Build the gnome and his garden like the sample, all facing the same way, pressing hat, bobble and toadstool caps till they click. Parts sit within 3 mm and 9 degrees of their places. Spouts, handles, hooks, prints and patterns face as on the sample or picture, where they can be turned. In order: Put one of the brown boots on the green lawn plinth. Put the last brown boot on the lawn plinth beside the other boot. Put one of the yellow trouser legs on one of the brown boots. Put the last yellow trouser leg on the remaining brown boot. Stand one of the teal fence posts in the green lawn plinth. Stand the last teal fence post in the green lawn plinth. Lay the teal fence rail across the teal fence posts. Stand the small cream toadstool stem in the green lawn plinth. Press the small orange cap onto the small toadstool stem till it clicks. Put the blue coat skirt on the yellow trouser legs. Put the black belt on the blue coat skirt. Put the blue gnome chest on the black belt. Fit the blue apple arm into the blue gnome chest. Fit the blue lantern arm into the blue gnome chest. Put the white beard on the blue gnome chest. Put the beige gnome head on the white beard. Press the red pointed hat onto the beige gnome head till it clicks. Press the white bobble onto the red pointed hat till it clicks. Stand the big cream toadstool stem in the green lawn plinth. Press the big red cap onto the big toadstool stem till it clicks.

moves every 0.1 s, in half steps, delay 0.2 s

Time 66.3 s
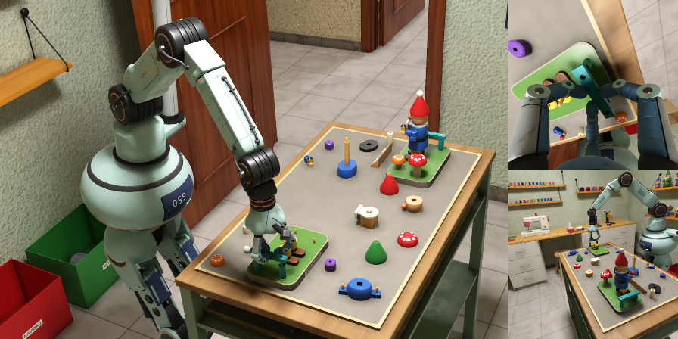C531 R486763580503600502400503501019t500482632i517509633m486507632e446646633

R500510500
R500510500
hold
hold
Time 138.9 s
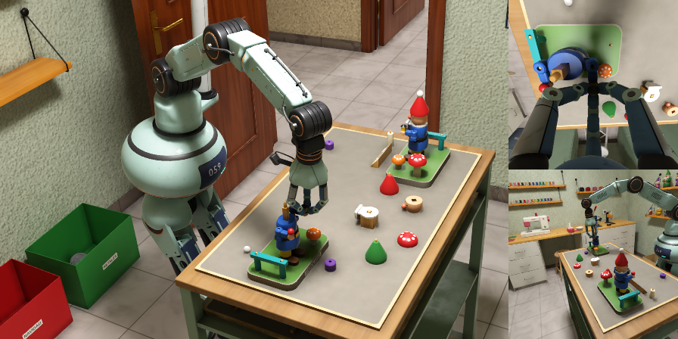C531 R511743597493599510588501547008t500486646i512507646m492504645e471658662

R502510498
R500506500
hold
hold
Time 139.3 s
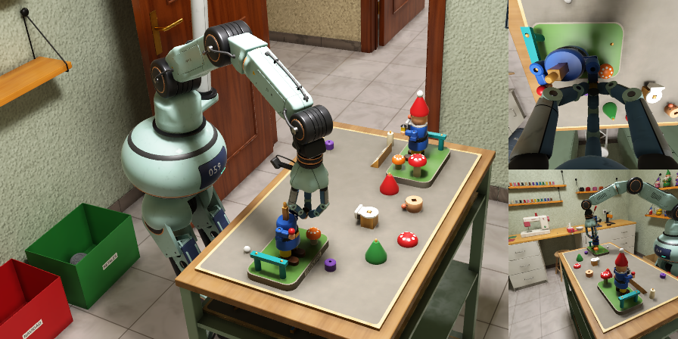C531 R511745597493599510588501547008t500486646i512507646m492504645e471660661

hold
hold
R501498504498490491500
R500494508495480485500
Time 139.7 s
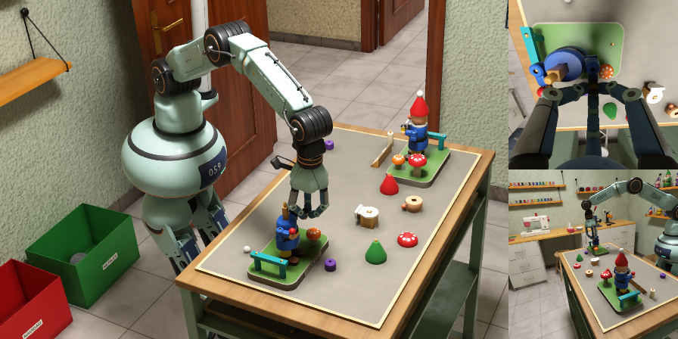C531 R511745597493599510588501547009t500486646i512507646m492505645e471659661

R498490510493476482500
R500492510493476482500
R500494508493476482500
R498494508493476482500
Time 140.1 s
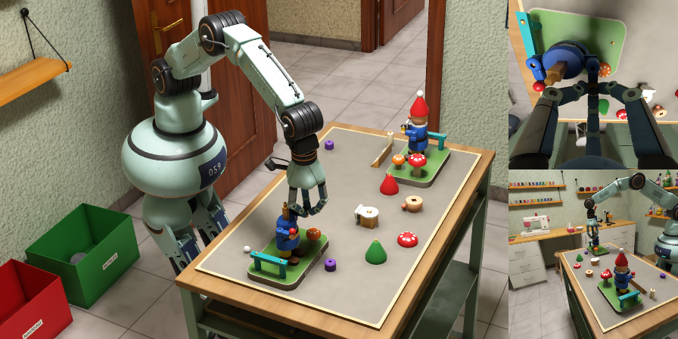C531 R511744599505600506579493561009t500486646i512507646m492505645e467651665

R496494509493476482500
R496494509493476482500
R496494509493476482500
R496494509495478485500
